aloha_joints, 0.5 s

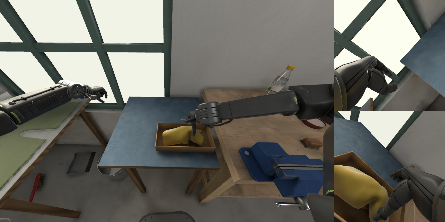R joints 111 44 -122 127 -127 66 -85, 483 -137 114, 0 0 -100, 100 -1 0, 81, tips 13 -14 102, 18 92 103, 3 93 104, -11 93 100, -24 91 83. L joints 93 55 -102 72 87 -31 8, 686 352 136, 23 -2 -97, -95 22 -22, 12, tips 13 -22 104, 13 -57 105, 5 -37 62, -9 -34 55, -18 -34 49. Torso joints 667. Base. Camera 137 -2 542, 73 -3 -69, -4 -100 0
[1.621, 0.957, -1.783, 1.260, 1.512, -0.548, 0.141, 0.15, 0.013, -0.022, 0.104, 0.013, -0.057, 0.105, 0.005, -0.037, 0.062, -0.009, -0.034, 0.055, -0.018, -0.034, 0.049, 1.945, 0.776, -2.121, 2.212, -2.222, 1.147, -1.490, 1.00, 0.013, -0.014, 0.102, 0.018, 0.092, 0.103, 0.003, 0.093, 0.104, -0.011, 0.093, 0.100, -0.024, 0.091, 0.083, 0.667, 0.000, 0.000, 0.000]

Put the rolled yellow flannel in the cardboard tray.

[1.621, 0.956, -1.783, 1.259, 1.513, -0.548, 0.140, 0.15, 0.012, -0.021, 0.105, 0.012, -0.057, 0.105, 0.005, -0.037, 0.062, -0.009, -0.034, 0.055, -0.018, -0.034, 0.048, 2.058, 0.806, -2.051, 2.218, -2.121, 1.189, -1.567, 1.00, 0.012, -0.015, 0.101, 0.018, 0.092, 0.103, 0.003, 0.093, 0.104, -0.011, 0.092, 0.100, -0.024, 0.091, 0.083, 0.667, 0.000, 0.000, 0.000]
